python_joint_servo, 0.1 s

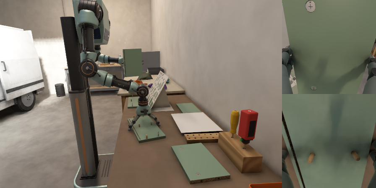R joints -9 12 79 13 -70 -15, 340 -322 6, 1 0 -100, 98 21 1, 126, tips 0 -92 134, 12 91 135, -12 91 135. L joints -33 29 119 117 -64 -7, 299 101 371, 22 -98 -1, -98 -22 1, 126, tips 0 85 140, 12 -78 143, -12 -78 143. Torso joints 898. Base. Camera 280 -1235 458, 5 97 -25, 100 -7 -4
right.servo_j([-0.158, 0.211, 1.383, 0.227, -1.221, -0.256])
right.gripper.move(0.126)
right.move_thumb(0.000, -0.092, 0.134)
right.move_index(0.012, 0.091, 0.135)
right.move_middle(-0.012, 0.091, 0.135)
left.servo_j([-0.576, 0.499, 2.083, 2.037, -1.112, -0.116])
left.gripper.move(0.126)
left.move_thumb(0.000, 0.085, 0.140)
left.move_index(0.012, -0.078, 0.143)
left.move_middle(-0.012, -0.078, 0.143)
torso.move(0.898)
base.move(0.000, 0.000, 0.000)

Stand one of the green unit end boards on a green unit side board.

right.servo_j([-0.159, 0.211, 1.385, 0.227, -1.221, -0.256])
right.move_thumb(0.000, -0.082, 0.141)
right.move_index(0.012, 0.080, 0.142)
right.move_middle(-0.012, 0.081, 0.142)
left.servo_j([-0.577, 0.500, 2.085, 2.038, -1.111, -0.116])
left.move_thumb(0.000, 0.053, 0.149)
left.move_index(0.012, -0.052, 0.151)
left.move_middle(-0.012, -0.053, 0.150)
